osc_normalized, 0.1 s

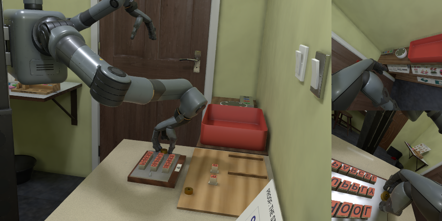R 411 -343 40, 1 -1 -100, -40 92 -1, 32, tips 16 22 124, 26 71 124, 6 71 125, -13 40 67. L 589 148 413, 0 0 -100, -100 0 0, 96, tips 17 13 122, 29 -106 123, 6 -107 125, -18 -107 121. Camera -251 -1318 506, 54 80 -26, 83 -55 5

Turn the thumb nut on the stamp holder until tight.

[0.000, 0.000, 0.000, 0.000, 0.000, 0.000, 0.33, 0.000, 0.000, 0.000, 0.000, 0.000, 0.000, 0.000, 0.000, 0.000, 0.000, 0.000, 0.000, 0.000, 0.000, 0.000, 0.000, 0.000, 0.000, -1.00, 0.000, 0.000, 0.000, 0.000, 0.000, 0.000, 0.000, 0.000, 0.000, 0.000, 0.000, 0.000]
